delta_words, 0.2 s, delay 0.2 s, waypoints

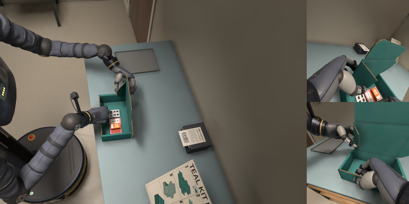R -126 958 489, -10 82 57, 98 -1 19, 0, tips 15 41 124, 20 52 125, 3 53 125, -13 52 121, -28 52 109. L -9 889 545, 5 49 -87, -100 0 -6, 40, tips 14 -8 125, 24 -61 126, 6 -64 125, -10 -40 66, -21 -39 60. Camera 1873, 12 86 49, 99 -14 0

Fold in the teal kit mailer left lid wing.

R left 1 down 5 tipleft 1 open 1t502530485i500486493m501492496r501495498l500498499 L right 2 near 4 ccw 4 close 5t501499500i500502500m500508500r500500500l500499500
